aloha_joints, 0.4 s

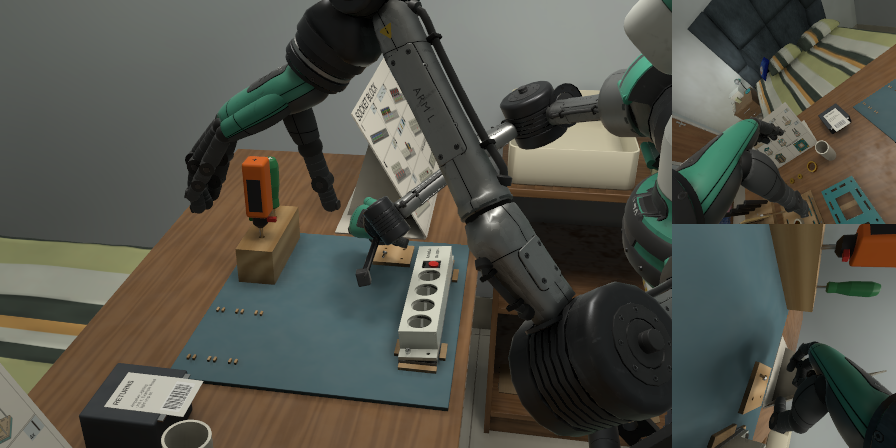R joints 69 46 -92 90 21 -105 58, 489 -382 56, -36 -71 -61, 89 -45 1, 25, tips 16 20 107, 16 76 108, 6 43 74, -10 40 66, -21 39 59. L joints 93 57 -43 98 72 -105 31, 497 299 462, 0 -1 -100, -100 0 0, 96, tips 15 12 123, 21 -106 124, 4 -106 125, -13 -107 122, -28 -104 102. Torso joints 299. Base. Camera 286 948 775, 20 -87 -45, -98 -20 -3
[1.630, 0.986, -0.757, 1.711, 1.252, -1.838, 0.541, 1.00, 0.015, 0.012, 0.123, 0.021, -0.106, 0.124, 0.004, -0.106, 0.125, -0.013, -0.107, 0.122, -0.028, -0.104, 0.102, 1.204, 0.803, -1.603, 1.569, 0.358, -1.835, 1.012, 0.26, 0.016, 0.020, 0.107, 0.016, 0.076, 0.108, 0.006, 0.043, 0.074, -0.010, 0.040, 0.066, -0.021, 0.039, 0.059, 0.299, 0.000, 0.000, 0.000]

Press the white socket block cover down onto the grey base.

[1.630, 0.985, -0.757, 1.711, 1.251, -1.839, 0.540, 1.00, 0.015, 0.012, 0.123, 0.021, -0.106, 0.124, 0.004, -0.106, 0.125, -0.013, -0.107, 0.122, -0.028, -0.104, 0.102, 1.201, 0.988, -1.556, 1.973, 0.426, -1.743, 1.122, 0.31, 0.016, 0.016, 0.107, 0.016, 0.078, 0.108, 0.006, 0.043, 0.074, -0.010, 0.040, 0.066, -0.021, 0.039, 0.059, 0.299, 0.000, 0.000, 0.000]
